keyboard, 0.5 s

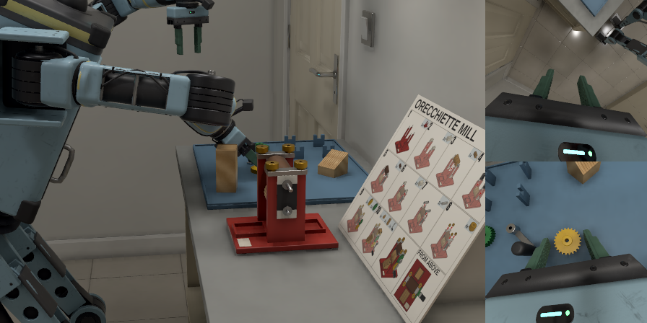R 39 513 1718, 67 72 18, 26 0 -97, 64. L -155 289 2113, 0 100 1, -83 1 -55, 47. Base. Camera 543, 0 28 96, 100 1 0

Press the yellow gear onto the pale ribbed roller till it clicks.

R> d1 f2 x40
